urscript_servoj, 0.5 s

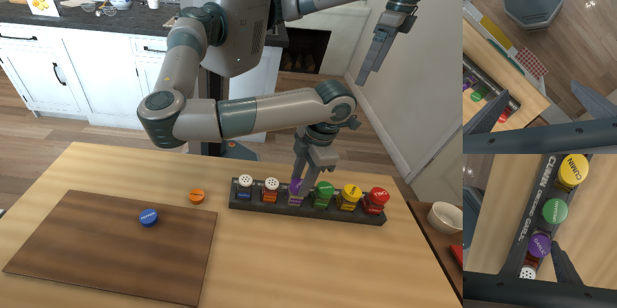R joints 75 54 -69 103 -96 100 -3, 596 -349 105, 0 0 -100, 76 -65 0, 46. L joints 112 12 -89 86 -69 97 -105, 586 -17 318, 0 0 -100, 0 100 0, 128. Torso joints 612. Base. Camera 703 -799 593, -45 58 -68, 75 65 5
servoj([1.3171, 0.9402, -1.2085, 1.7936, -1.6827, 1.7510, -0.0467]) # right
rq_move(163) # right
servoj([1.9537, 0.2119, -1.5535, 1.4929, -1.2050, 1.6940, -1.8346]) # left
rq_move(0) # left
set_torso([0.612])
set_base([0.000, 0.000, 0.0000])

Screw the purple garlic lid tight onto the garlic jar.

servoj([1.2971, 0.9373, -1.1798, 1.7982, -1.6943, 1.7651, 1.2464]) # right
rq_move(183) # right
servoj([1.9547, 0.2121, -1.5530, 1.4922, -1.2043, 1.6949, -1.8350]) # left
set_base([0.000, 0.000, -0.0002])
